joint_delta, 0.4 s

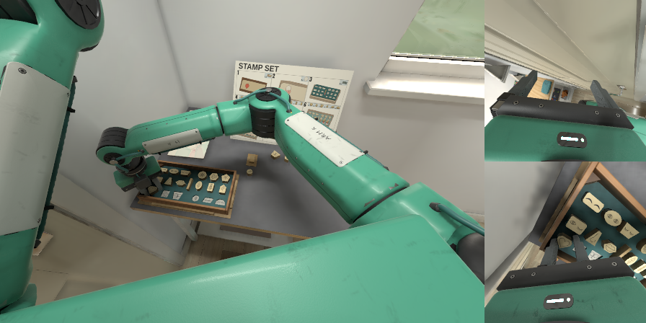R joints 85 -11 -96 81 -94 84 -109, 464 215 34, -1 0 -100, 37 -93 -1, 32. L joints 118 -16 3 80 -141 -113 -74, 238 297 767, -39 76 -53, 68 -15 -72, 110. Torso joints 542. Base. Head -12 52. Camera 128 -15 545, 60 -13 -79, -21 -98 0

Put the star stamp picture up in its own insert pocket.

R515501513505512512501500 B500500500
